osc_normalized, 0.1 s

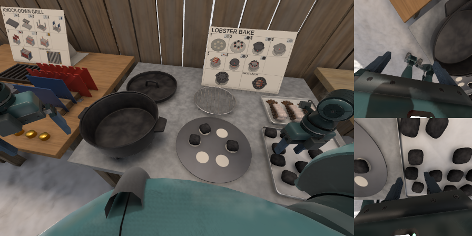R 253 -447 78, -1 1 -100, -24 -97 0, 57. L 391 267 208, 1 0 -100, 29 -96 1, 110. Base. Camera 105 -19 526, 64 -16 -75, -25 -97 0

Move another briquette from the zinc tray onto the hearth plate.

[-0.082, -0.095, -0.009, -0.004, 0.002, -0.034, -0.03, 0.000, 0.000, 0.000, 0.000, 0.000, 0.000, -1.00, 0.000, 0.000, 0.000]
